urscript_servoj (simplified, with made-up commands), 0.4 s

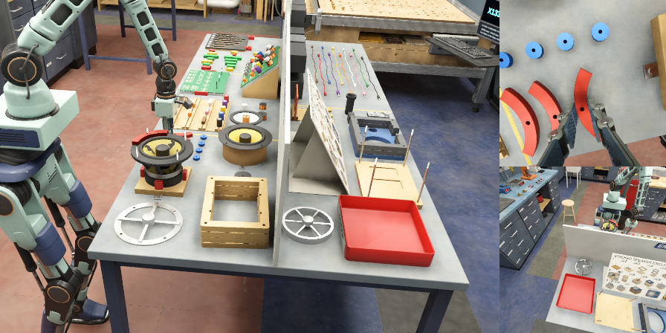R joints -26 39 2 120 -2 21 30, 396 191 28, 0 1 -100, -1 -100 -1, 21. Torso joints 437. Base. Camera 739 -1230 831, -3 85 -53, 100 6 4
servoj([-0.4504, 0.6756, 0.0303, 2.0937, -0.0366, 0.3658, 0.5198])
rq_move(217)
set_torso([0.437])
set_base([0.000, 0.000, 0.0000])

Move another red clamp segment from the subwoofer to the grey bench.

servoj([-0.4504, 0.6768, 0.0303, 2.0947, -0.0367, 0.3632, 0.5198])
rq_move(192)
set_base([0.000, 0.000, -0.0002])
